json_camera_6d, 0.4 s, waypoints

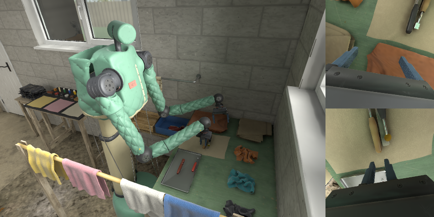R 324 279 1590, 6 84 54, 92 17 -36, 25. L 518 115 1764, 16 98 13, -91 9 42, 110. Base. Camera 1974, -6 -85 -53
{"right": {"position": [0.324, 0.279, 1.590], "rotation": [0.395, -0.519, 0.758, 0.917, 0.170, -0.362], "gripper": 0.025}, "left": {"position": [0.518, 0.115, 1.764], "rotation": [-0.394, 0.187, -0.900, -0.905, 0.090, 0.415], "gripper": 0.110}, "base": [0.000, 0.000, 0.000]}

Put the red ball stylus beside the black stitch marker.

{"right": {"position": [0.256, 0.361, 1.494], "rotation": [0.396, -0.504, 0.768, 0.917, 0.165, -0.364], "gripper": 0.025}, "left": {"position": [0.517, 0.115, 1.764], "rotation": [-0.394, 0.187, -0.900, -0.905, 0.090, 0.415], "gripper": 0.110}, "base": [0.000, 0.000, 0.000]}
